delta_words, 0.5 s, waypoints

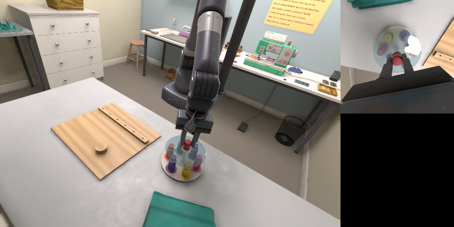R 122 429 432, 0 100 1, -100 0 6, 28. Base. Camera 546, 8 58 81, 99 -14 0

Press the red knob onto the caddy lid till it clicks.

R up 4 tipaway 0 open 14 B500500500
